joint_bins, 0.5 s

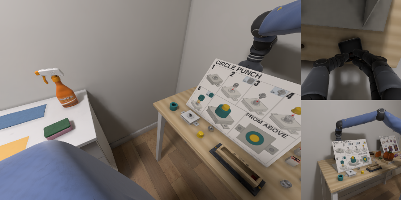R joints 124 -6 -128 70 -63 45 83, 872 151 910, 0 -1 -100, 14 99 -1, 9, tips 0 -17 176, 15 15 178, -15 15 178. Torso joints 459. Base. Camera 113 64 1286, 50 59 -63, 76 -65 0

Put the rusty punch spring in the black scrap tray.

125 129 128 130 131 124 131 0 128 126 128 128 129 128 128 130 129 128 128 128 128
